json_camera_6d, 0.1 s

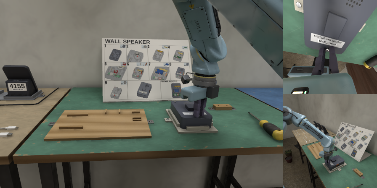R 186 57 581, -2 95 31, 81 -16 56, 13. Base. Camera 1091, 3 -95 -31
{"arm": {"position": [0.186, 0.057, 0.581], "rotation": [-0.580, -0.264, 0.771, 0.814, -0.164, 0.557], "gripper": 0.013}, "base": [0.000, 0.000, 0.000]}

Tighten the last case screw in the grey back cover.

{"arm": {"position": [0.183, 0.056, 0.583], "rotation": [-0.899, -0.154, 0.411, 0.438, -0.271, 0.857], "gripper": 0.013}, "base": [0.000, 0.000, 0.000]}
